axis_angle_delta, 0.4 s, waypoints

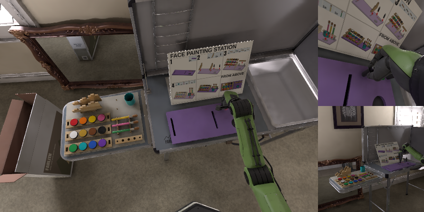R 669 -408 856, 0 0 -100, 78 -63 0, 5, tips 11 32 124, 19 59 125, 6 45 69, -10 42 61. Base. Camera 480 49 1691, 37 -17 -91, -46 -89 -2

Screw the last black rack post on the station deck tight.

position: 0.0 0.0 0.0; rotation: -0.41 0.56 -0.72 0.1; gripper: 1.0; thumb: 0.6 -0.4 0.0; index: -0.3 0.6 0.0; middle: 0.0 0.0 0.0; ring: 0.0 0.0 0.0
base: 0.0 0.0 0.0
